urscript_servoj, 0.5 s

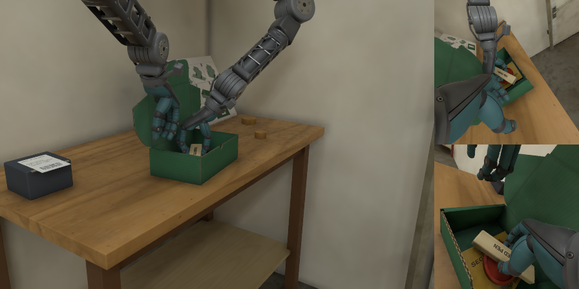R joints -30 25 -64 90 -61 -35 69, 30 -10 47, 0 -1 -100, 80 60 -1, 31, tips 15 22 124, 21 68 125, 4 68 125, -13 68 122. L joints -49 52 -46 123 -16 -35 -6, -8 165 146, 3 25 -97, -22 95 24, 45, tips 14 -16 124, 21 -76 125, 4 -77 126, -13 -77 121. Torso joints 736. Base. Camera -665 870 419, 55 -78 -30, -82 -57 1
servoj([-0.5174, 0.4301, -1.1179, 1.5764, -1.0712, -0.6162, 1.2106]) # right
rq_move(172) # right
set_thumb([0.015, 0.022, 0.124]) # right
set_index([0.021, 0.068, 0.125]) # right
set_middle([0.004, 0.068, 0.125]) # right
set_ring([-0.013, 0.068, 0.122]) # right
servoj([-0.8510, 0.9038, -0.8089, 2.1550, -0.2728, -0.6096, -0.1054]) # left
rq_move(135) # left
set_thumb([0.014, -0.016, 0.124]) # left
set_index([0.021, -0.076, 0.125]) # left
set_middle([0.004, -0.077, 0.126]) # left
set_ring([-0.013, -0.077, 0.121]) # left
set_torso([0.736])
set_base([0.000, 0.000, 0.0000])

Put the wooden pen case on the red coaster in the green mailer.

servoj([-0.5179, 0.4305, -1.1179, 1.5777, -1.0706, -0.6169, 1.2096]) # right
rq_move(109) # right
set_thumb([0.014, 0.010, 0.124]) # right
set_index([0.021, 0.082, 0.125]) # right
set_middle([0.004, 0.081, 0.125]) # right
set_ring([-0.013, 0.083, 0.122]) # right
rq_move(134) # left
set_index([0.021, -0.077, 0.125]) # left
set_ring([-0.013, -0.076, 0.122]) # left
set_base([0.000, 0.000, 0.0004])
